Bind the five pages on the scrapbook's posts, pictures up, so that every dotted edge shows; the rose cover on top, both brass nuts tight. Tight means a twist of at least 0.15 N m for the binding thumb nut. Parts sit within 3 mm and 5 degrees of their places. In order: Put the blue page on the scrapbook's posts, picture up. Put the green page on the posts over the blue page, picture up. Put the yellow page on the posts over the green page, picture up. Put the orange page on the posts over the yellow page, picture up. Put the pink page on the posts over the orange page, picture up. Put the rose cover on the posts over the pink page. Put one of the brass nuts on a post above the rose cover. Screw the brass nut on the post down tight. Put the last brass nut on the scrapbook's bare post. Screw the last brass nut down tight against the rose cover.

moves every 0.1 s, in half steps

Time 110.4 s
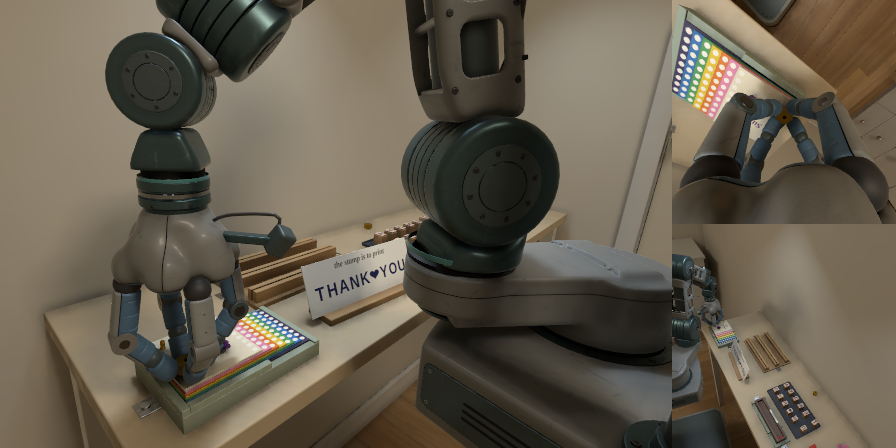C517 R461557330499600500415499448016t500484657i517500657m500519657r483500657e516444337

R502500501498612499500
R502500501498614499500
R500500500500614500500
R501500498501612498500e501502473
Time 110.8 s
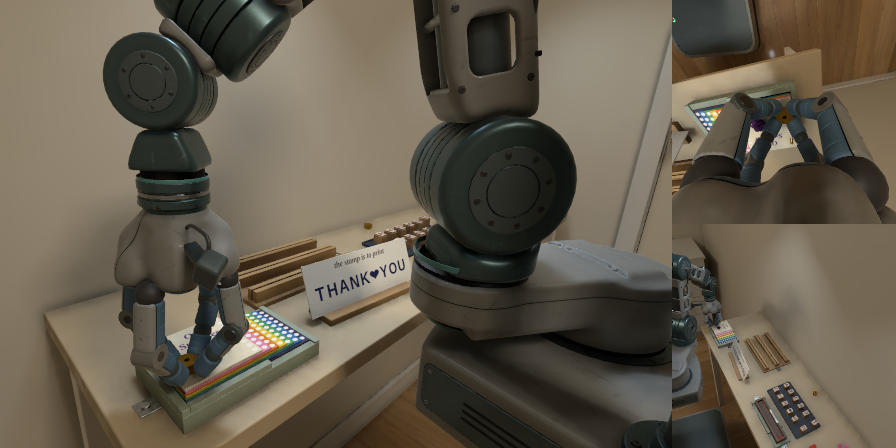C517 R461557330499600500404499528016t500484657i518500657m500519657r483500657e516445333

R501500498500612500500
R500500500500612500500
R500500500500612500500
R498500499500612500500
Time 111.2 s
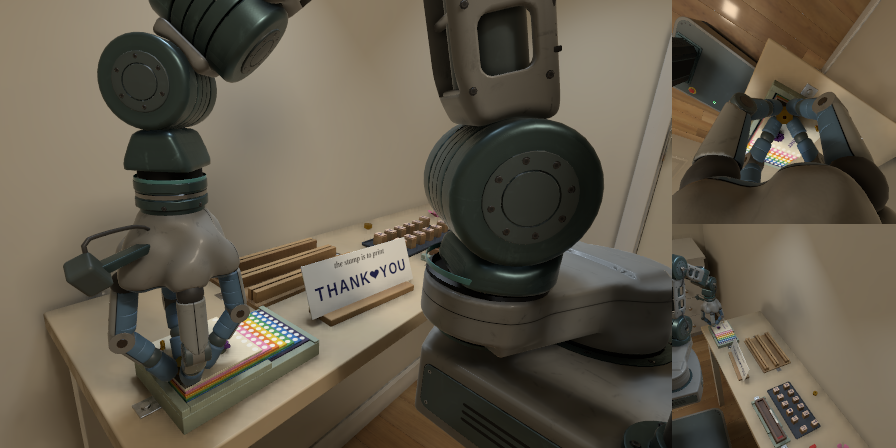C517 R461557330500600500447500585016t500483657i518500657m500518657r483500657e516445328

R498500499500614500500
R498500499500614500500
R498500499500612500500
R498500501500612500500
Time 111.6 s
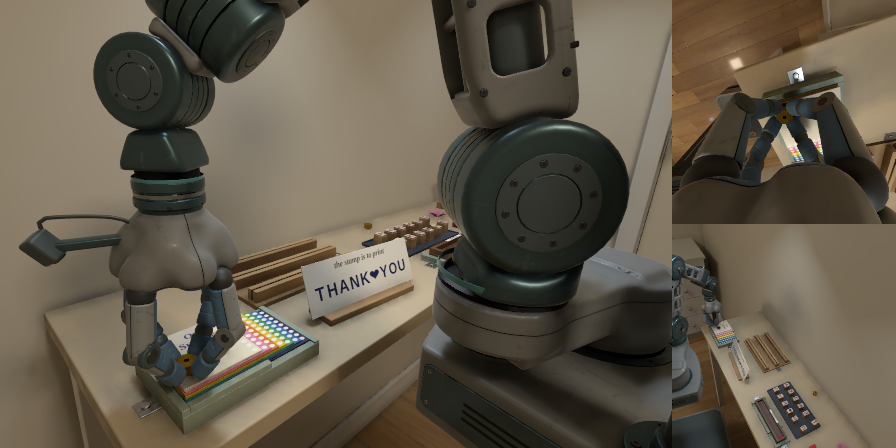C517 R461557330501600500538500593016t500483657i517500657m500518657r483500657e516446325

R499500502500612500500
R499500502502612501500
R499500502502612501500
R499500502500604500500
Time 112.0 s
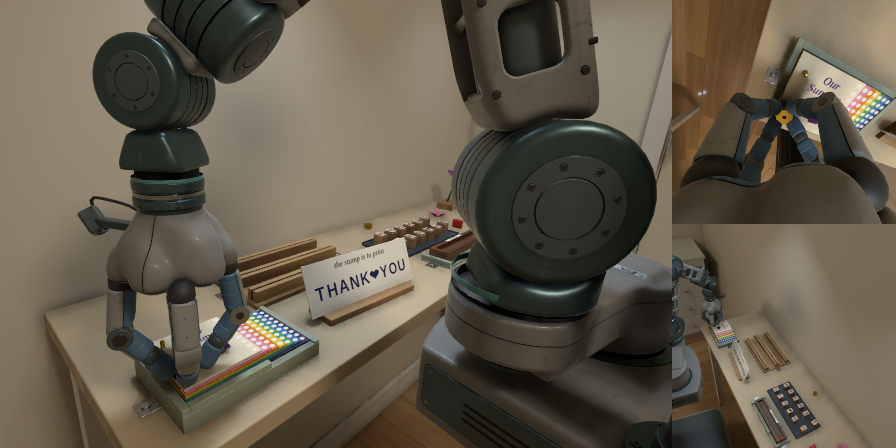C517 R461557330500600500594500535016t500483657i517500657m500518657r482500657e516446323

R499500502500566500500
hold
R499500502502504501500
hold
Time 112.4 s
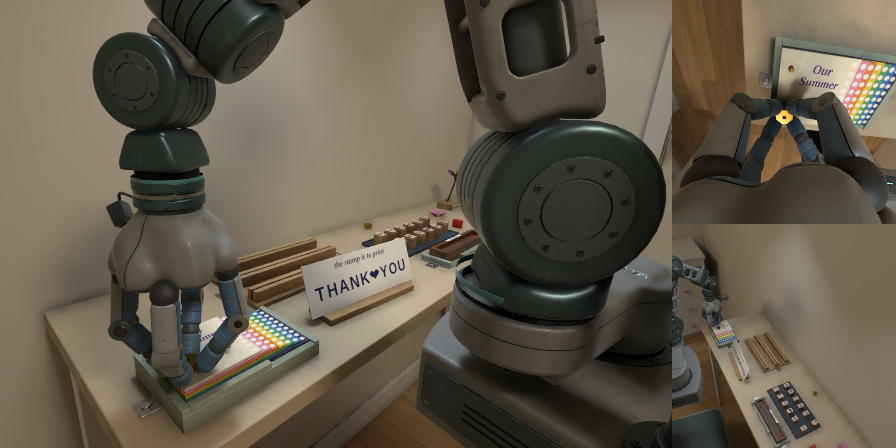C517 R461557330500600500599500516016t500483657i517500657m500518657r482500657e516446322

hold
Rt500508496i487501493m500486493r514501493
R499500502498496499500t500503499i496500498m500495498r505500498
Rt500499500i501500500m500501500r499500500
R499500502500488500500t500497500i503500500m500503500r497500500
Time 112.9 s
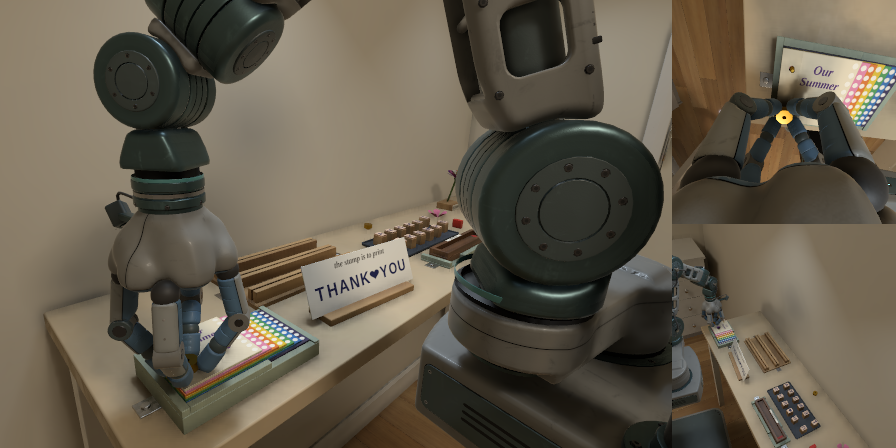C517 R460557330501600500598500519019t500482657i519500657m500520657r480500658e516446323

R500500500500452500500t500495500i505500500m500505500r495500500
R502498501500414500500t500490500i509500500m500509500r491500500
R502498501500396500500t500492500i507500500m500508500r492500500
R502498499500390500500m500503500r496500500e503498503
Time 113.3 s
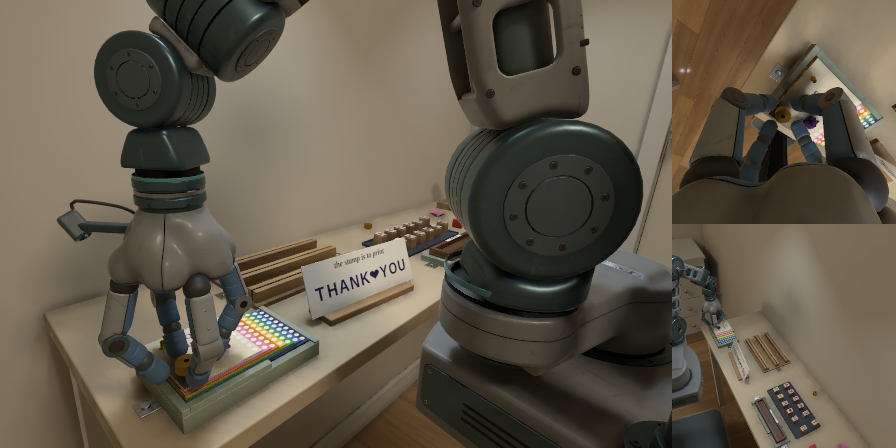C517 R461557331501600500569499573036t500473657i526500657m500528657r472500658e516446324

R500498500500388500500
R498496501499390502500
R499498502500390500500m500501501
R502500501500390500500
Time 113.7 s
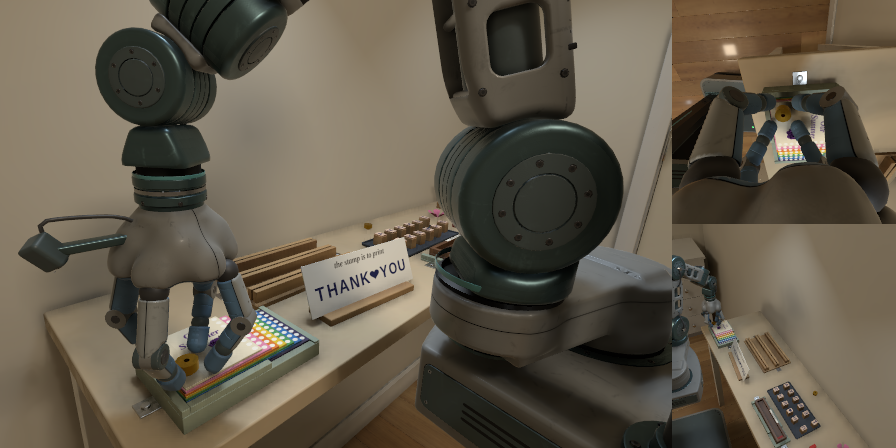C517 R461556331500600501494499600036t500472657i527500657m500528657r472500657e516445326

R500500500500390500500
R500500500500390500500
R502500501500390500500
R500500500501390498500
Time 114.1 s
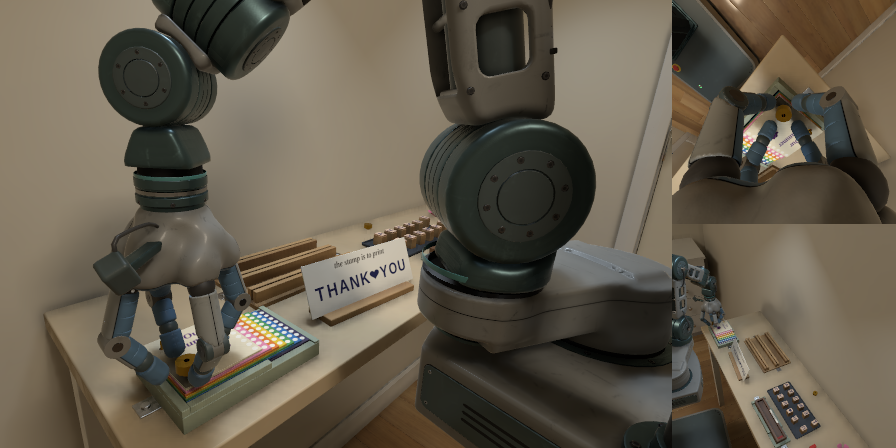C517 R461556330499600501423499564037t500472657i527500657m500528658r473500657e517445330

R500500500501390498500
R500500500500390500500
R502500501498388499500
R499500502498388499500e498498514
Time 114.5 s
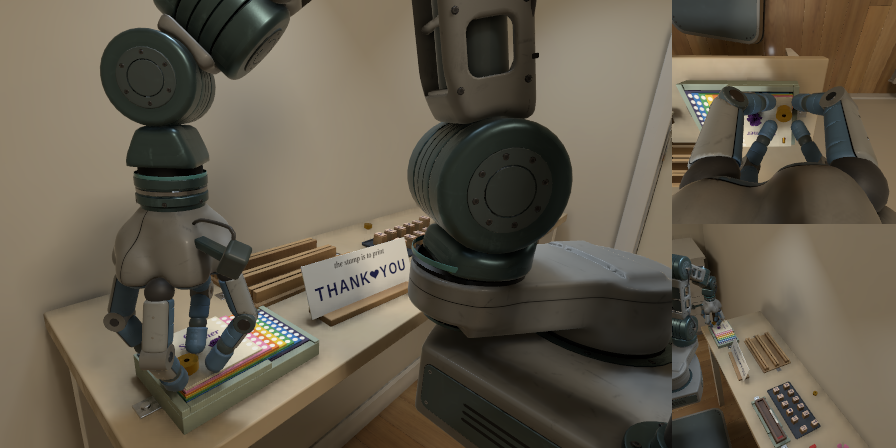C517 R461556330500600500401500486037t500472657i527500657m500528658r473500657e516445334

R499500502500390500500
R500498500500390500500
R500500500500390500500
R500500500500390500500
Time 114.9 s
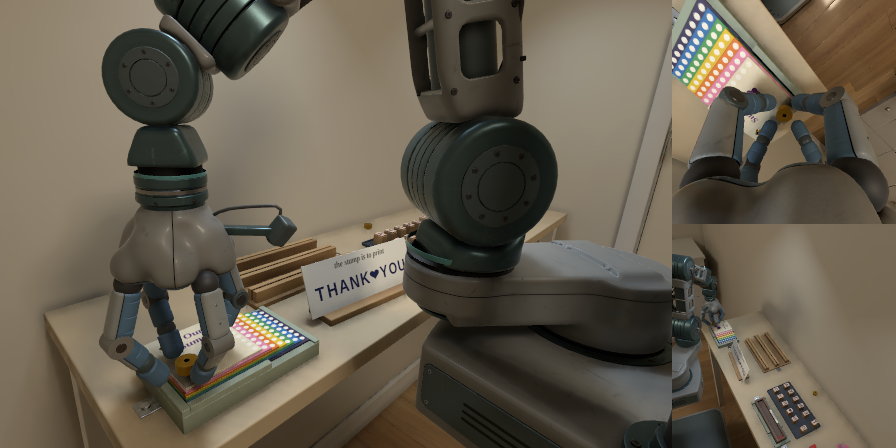C517 R461556330500600500442500418036t500473657i527500657m500528658r473500657e516445337

R500500500500390500500
R500500500500390500500
R499500502500390500500
R500500500500390500500
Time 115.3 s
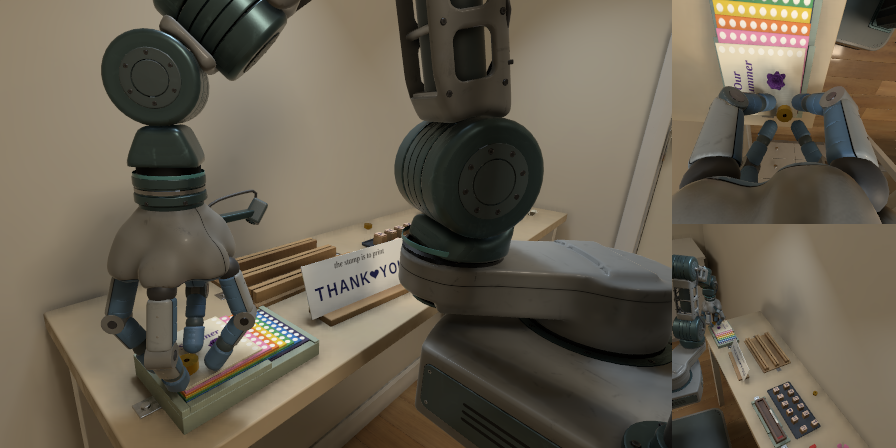C517 R461556331500600500520500402037t500473657i527500657m500528658r473500657e515445342

R502500501500390500500
R502500501500390500500
R500502500500390500500
R500502500500390500500t500504500i496500500m500494499r505500500
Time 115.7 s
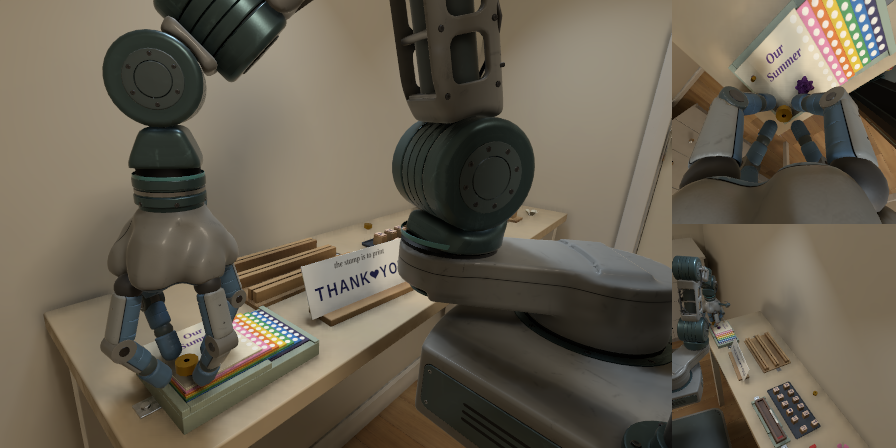C517 R461557330501600500585500448037t500473657i526500657m500528658r473500657e514445345

R499502502498390499500m500494500
R499502502498398499500t500504500r505500500e498502508
R500502500499438502500t500504500i496500500m500495500r505500500
Rt500504500i496500500m500495500r505500500
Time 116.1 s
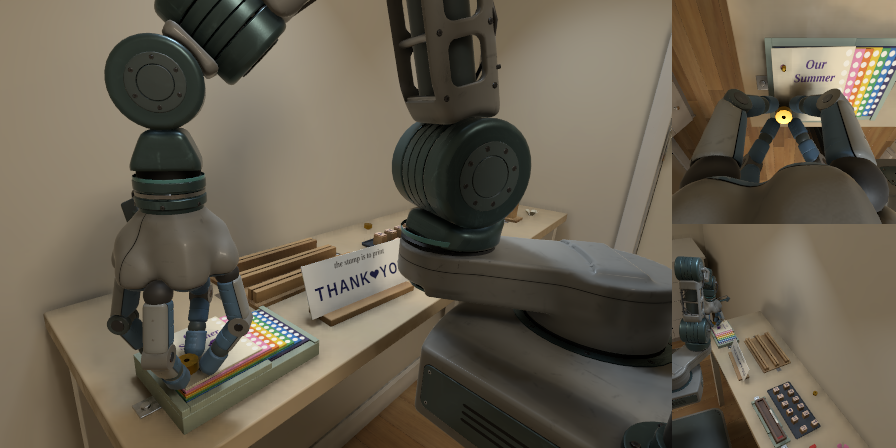C517 R461557330500600500600500504024t500478657i522500657m500521658r479500657e513446347

R500500500500500500500t500504500i496500500m500495500r505500500
R499500502500512500500t500504500i496500500m500495500r505500500
R500500500500550500500t500504501i496500501m500499500r500500499
R500500500500588500500t500500501i496500500r500500499
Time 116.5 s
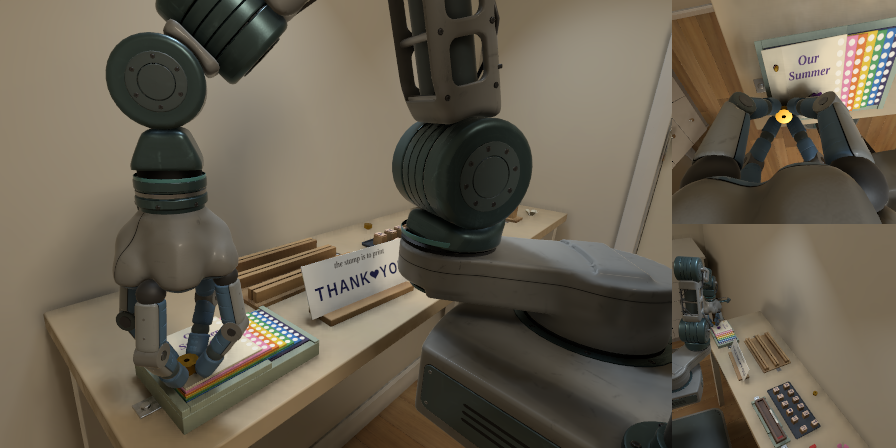C517 R461557330500600500598500479019t500481658i519500658m500519658r481500658e514446347

R500500500500608500500t500502499i497500499m500494498r506500498
R500500500500612500500t500507496i491500495m500486494r514500495
R500500500500612500500t500511493i485500491m500480490r519500491
R500500500500612500500t500512493i483500490m500479489r520500489
